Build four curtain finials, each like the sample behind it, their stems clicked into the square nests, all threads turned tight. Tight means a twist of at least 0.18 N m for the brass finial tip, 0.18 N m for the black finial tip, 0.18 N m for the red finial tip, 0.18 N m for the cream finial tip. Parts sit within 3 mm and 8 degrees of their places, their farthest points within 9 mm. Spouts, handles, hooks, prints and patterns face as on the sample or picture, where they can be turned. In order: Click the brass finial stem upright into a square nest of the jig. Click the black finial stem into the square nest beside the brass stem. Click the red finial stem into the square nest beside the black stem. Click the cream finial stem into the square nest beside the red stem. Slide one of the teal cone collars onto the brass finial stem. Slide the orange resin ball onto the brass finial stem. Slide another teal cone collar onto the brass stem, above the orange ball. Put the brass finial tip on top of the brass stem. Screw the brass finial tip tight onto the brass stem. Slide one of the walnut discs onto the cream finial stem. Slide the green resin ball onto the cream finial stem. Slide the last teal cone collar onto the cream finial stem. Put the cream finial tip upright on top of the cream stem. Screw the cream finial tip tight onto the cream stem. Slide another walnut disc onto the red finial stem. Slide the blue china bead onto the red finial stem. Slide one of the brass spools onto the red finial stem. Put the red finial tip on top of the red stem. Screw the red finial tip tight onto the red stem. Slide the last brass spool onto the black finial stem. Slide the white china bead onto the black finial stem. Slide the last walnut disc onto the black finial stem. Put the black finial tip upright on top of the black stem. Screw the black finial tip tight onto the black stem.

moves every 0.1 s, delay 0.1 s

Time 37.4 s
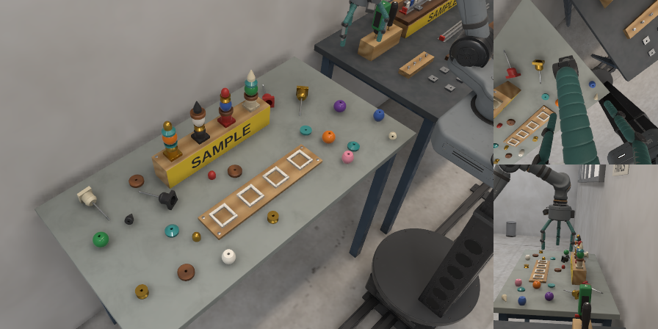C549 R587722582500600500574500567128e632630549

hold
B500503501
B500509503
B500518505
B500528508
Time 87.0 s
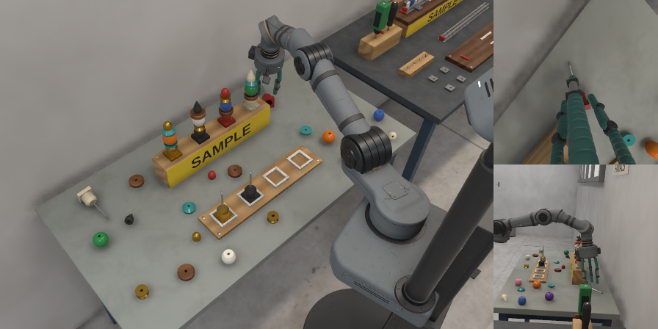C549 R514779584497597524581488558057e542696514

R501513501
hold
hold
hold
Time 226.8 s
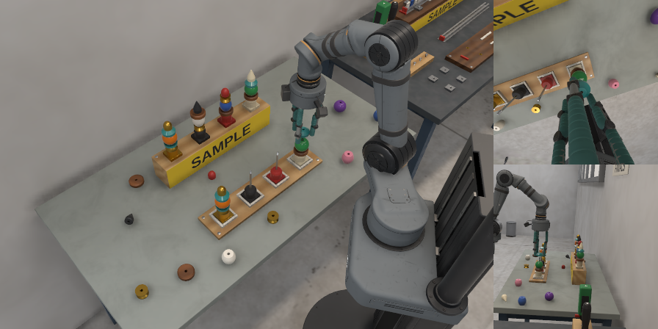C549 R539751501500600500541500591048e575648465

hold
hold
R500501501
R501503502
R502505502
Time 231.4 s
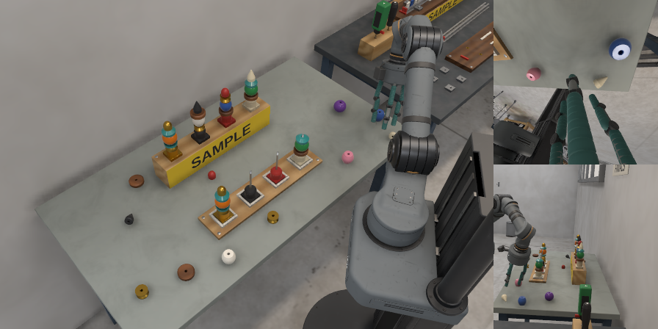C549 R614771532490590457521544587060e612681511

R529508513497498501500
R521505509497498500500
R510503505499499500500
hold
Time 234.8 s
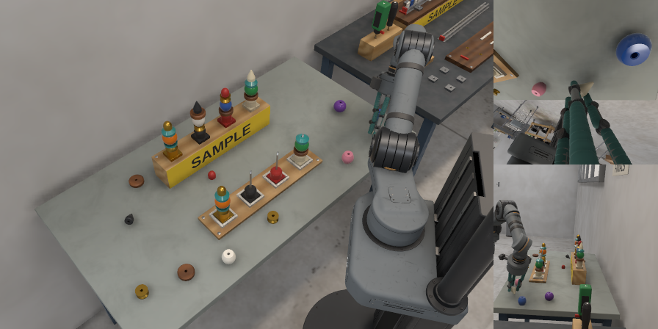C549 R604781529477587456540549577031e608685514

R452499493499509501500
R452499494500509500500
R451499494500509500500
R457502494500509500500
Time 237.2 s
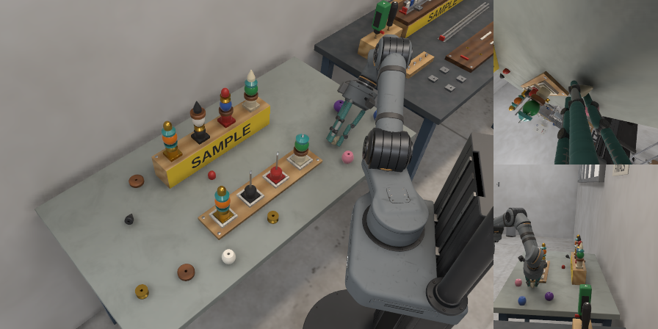C549 R571784525456576452551565556031e595689517

R499500498513499488500
R499501498513499488500
R499501499512499489500
R499501499512500489500
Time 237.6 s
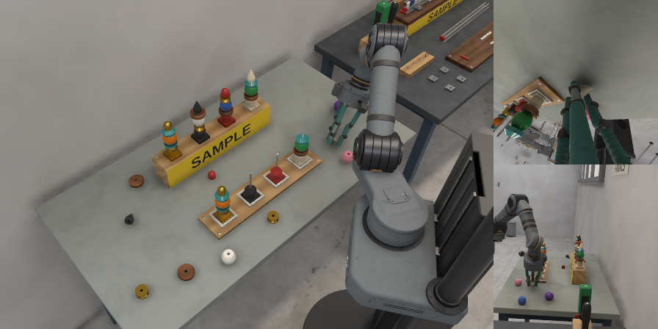C549 R570784524471590468559543568031e586675508

R500502499512500488500
R500502499513499488500e479479480
R499503499513499488500
R500504499512500488500
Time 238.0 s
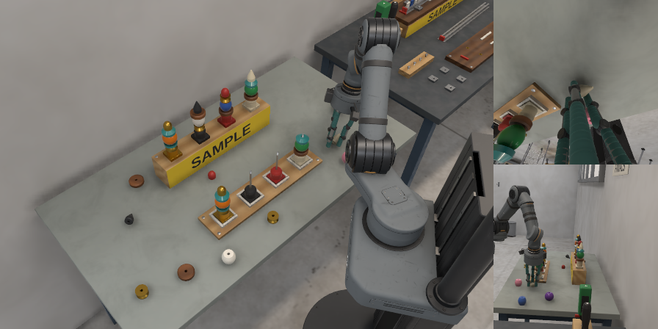C549 R570786523487598487565518574031e576665499

R500504499512500488500
R498504499510500491500
R497504498
R498504498
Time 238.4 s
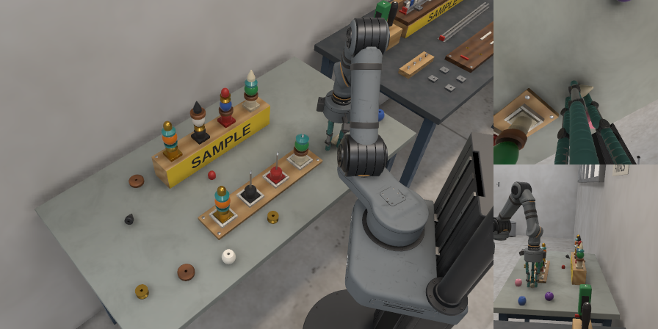C549 R569787523499600501566500575031e569662493

R499504498
R498505497
R498505497
R499504497
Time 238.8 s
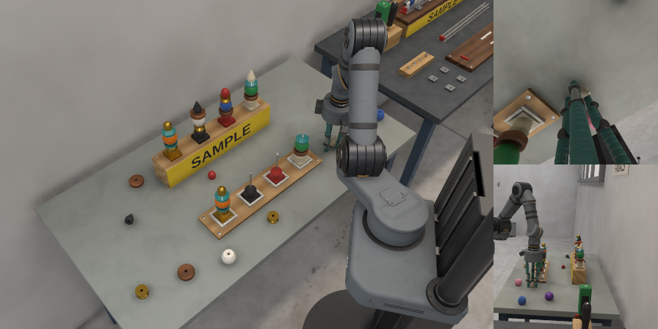C549 R568788522500600501566500575031e568663493

hold
R500502499
R500502499499500500500
hold
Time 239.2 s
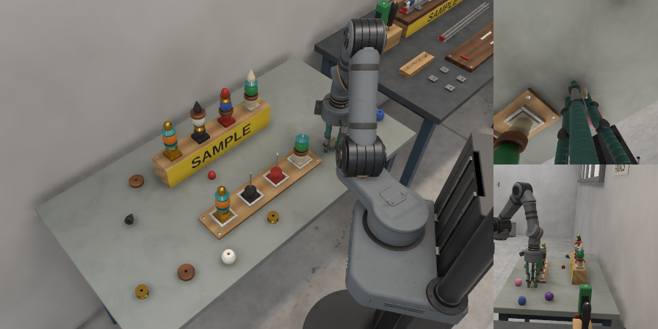C549 R568788522500600501566500575031e568663493

hold
R500500500500500500500
hold
hold
hold
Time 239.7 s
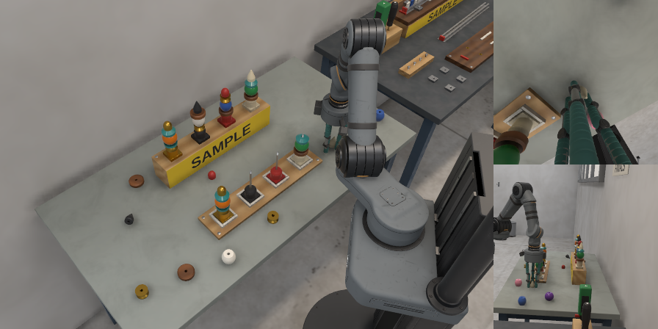C549 R568788521500600501566500575031e567663493

R500500500500500500515
hold
hold
hold
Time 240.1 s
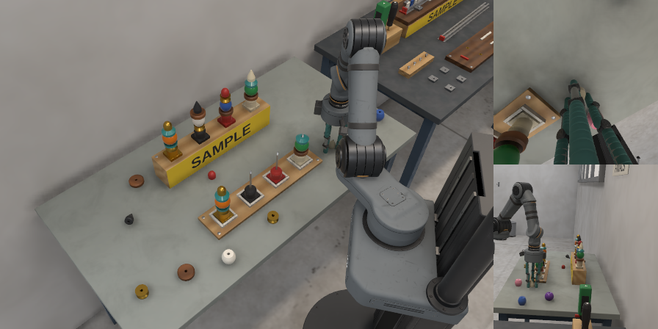C549 R568788522500600501566500575039e567663493

hold
hold
R502500502
R505498505
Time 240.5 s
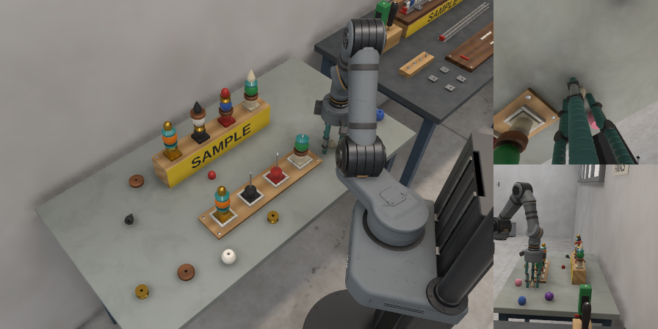C549 R568788522500600501566500575046e568663493

R507497507
hold
hold
R500500500
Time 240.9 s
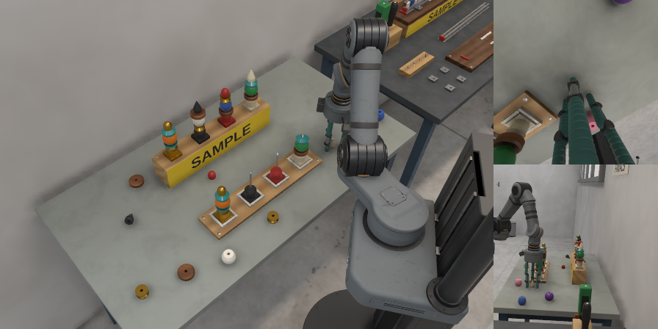C549 R570788524500600500566500575046e569663494

hold
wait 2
R500500500500500500475
hold
hold
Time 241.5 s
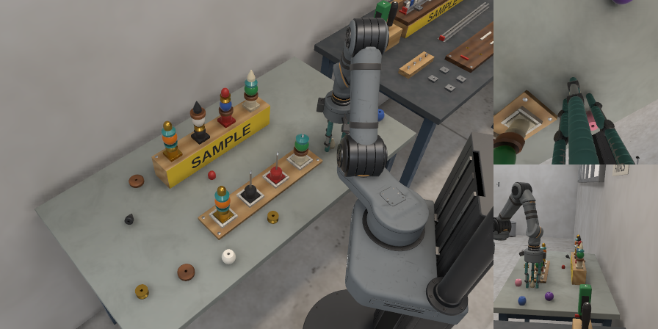C549 R570788524500600501566500575042e569663494

hold
hold
hold
hold
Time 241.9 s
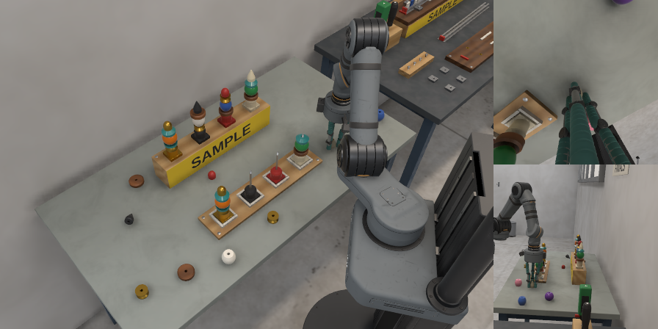C549 R570788524500600501566500575025e569663494

hold
R500499500499499500495
R500491500500494500500
R500481500500488500500
R499474499500484500500
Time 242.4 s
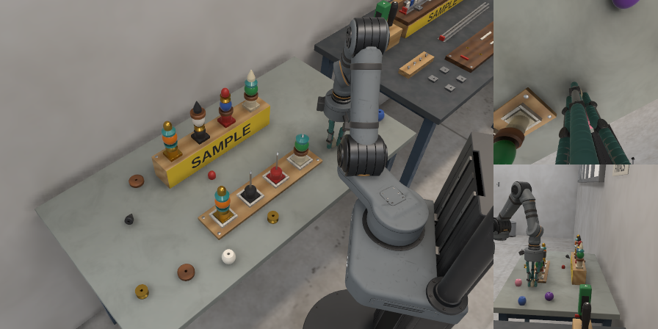C549 R570784524500600500559500581025e569660491

R498473499500483500500
R496474497499483500500
R494475497499483500500
R492476495500483500500
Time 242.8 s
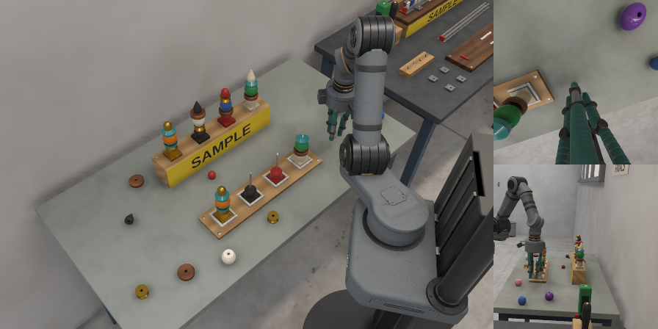C549 R568772523500600500536500593025e569654483

R491477493500483500500
R488478492500483500500
R486479492499482500500
R485480491499482500500
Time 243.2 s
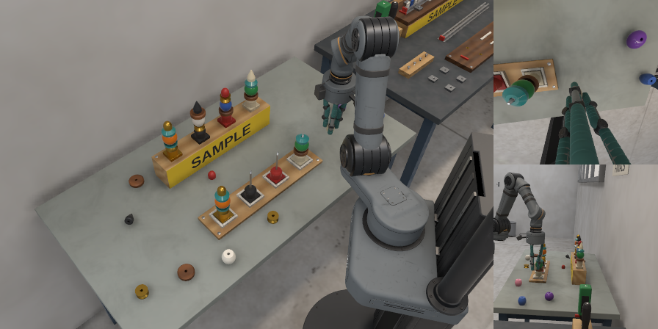C549 R563762519500600500510500600025e568650474

R484482490500483501500
R483484488500483501500
R482485487499483500500
R480488487499483500500
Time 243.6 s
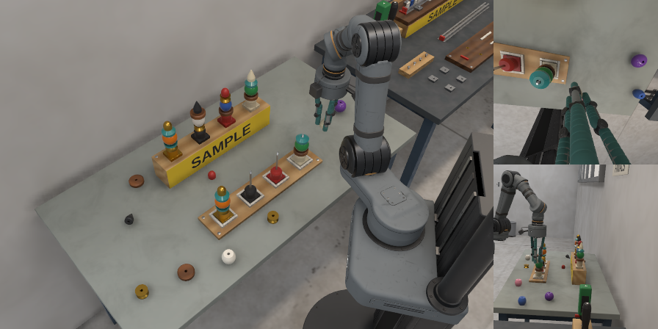C549 R556754514500600500484500599025e567648466

R479490488500483500500
R479493487500483500500
R479495486500483500500
R478496485499483500500
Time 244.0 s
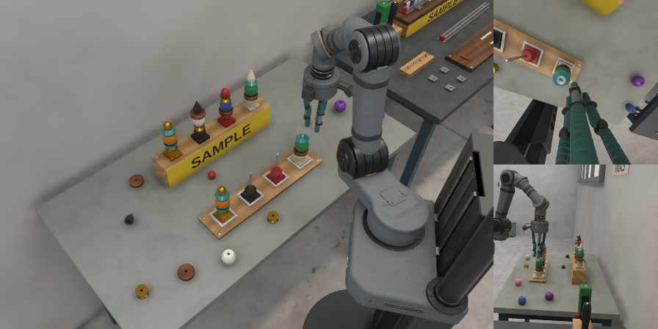C549 R547751508500600501458500591025e564647460

R479497486499484500500
R486499491500490501500
R494500496
hold
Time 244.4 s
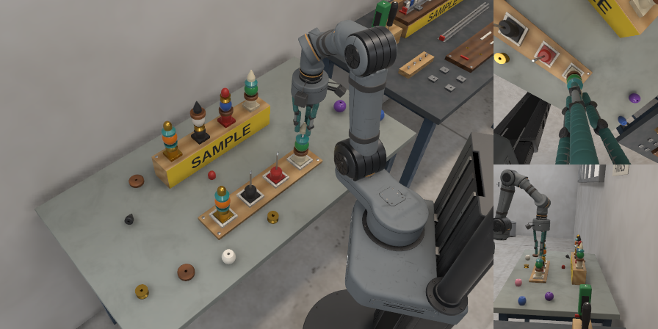C549 R540750504500600500445500583025e562647458

R501500501500500500500
hold
hold
hold
hold
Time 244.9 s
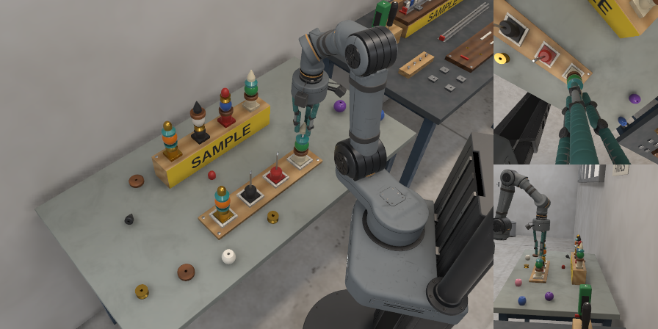C549 R541750504500600500445500583025e562647458

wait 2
R500502500
R500505501
R500506501
R500506500
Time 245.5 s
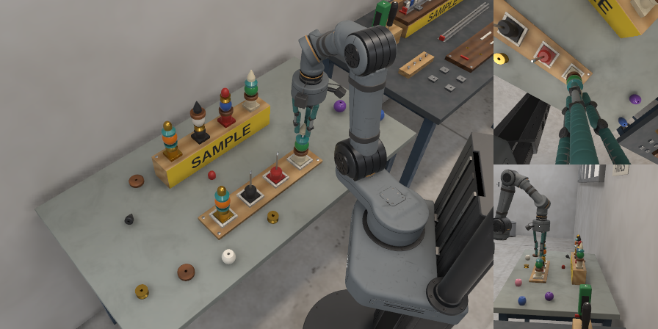C549 R541752505500600500445500583025e562647459

R500505499
R500505499
R500505500
R500505500
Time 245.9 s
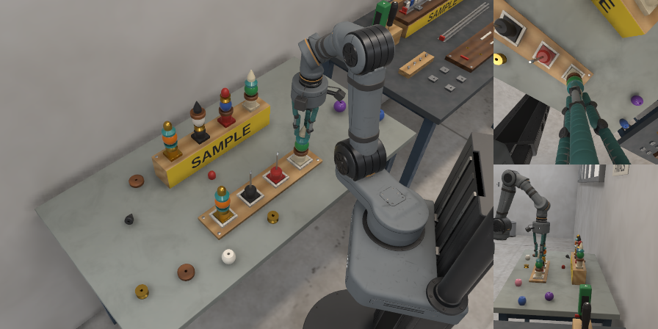C549 R540755504500600500445500583025e561647460

R500500500
hold
hold
hold
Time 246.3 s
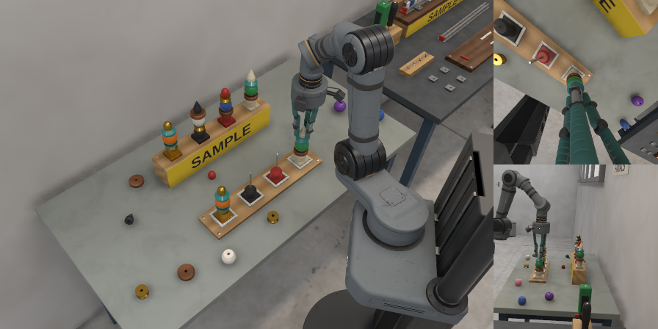C549 R540755504500600500445500583025e561647460

hold
hold
R500500501500523500500
R500500501499545500500
R500500501499552500500
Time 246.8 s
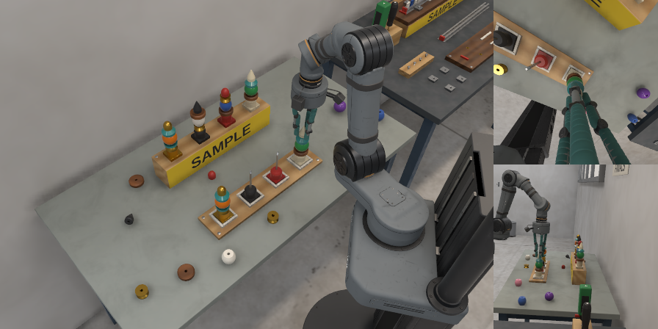C549 R540755504500600500466500594025e561647460

R500500500500552500500
R500500500500552499500
R500500500500552499500
R500500500500552500500
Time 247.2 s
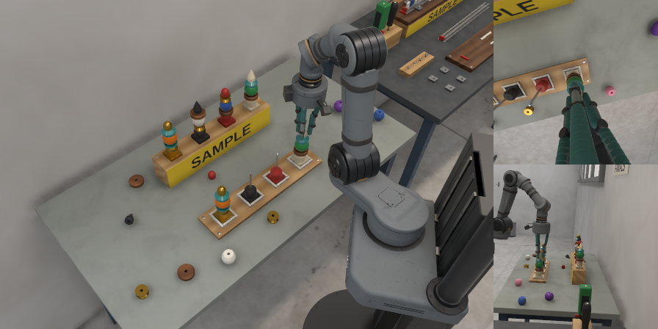C549 R540755505500600500551500586025e557648459

R501500500500551500500
R501500500500551499500
R500500500500552499500
R500500500500551499500
